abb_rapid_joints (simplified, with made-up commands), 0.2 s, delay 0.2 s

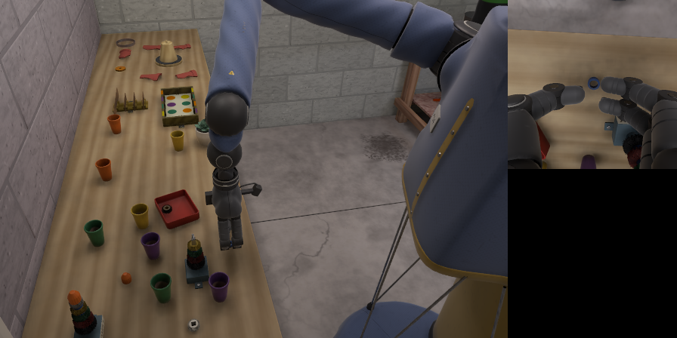R joints 106 12 -115 115 -64 5 81, 604 66 777, 0 0 -100, -34 94 0, 18, tips 0 -21 158, 15 19 161, -15 20 160. Torso joints 575. Camera 431 787 1556, 12 -79 -60, -99 -15 1
MoveAbsJ [106.0,12.1,-114.9,115.2,-64.4,5.2,81.3], v10, fine, tool0;
g_MoveTo 18.2;
Set_thumb [0.0,-21.1,158.2];
Set_index [15.2,19.5,160.5];
Set_middle [-15.2,19.7,160.5];
Set_torso [574.5];

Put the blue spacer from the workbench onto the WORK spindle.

MoveAbsJ [105.3,12.0,-115.3,114.9,-64.2,4.5,81.0], v50, fine, tool0;
g_MoveTo 18.0;
Set_thumb [0.0,-20.4,158.1];
Set_index [15.2,19.3,160.6];
Set_middle [-15.2,19.6,160.6];
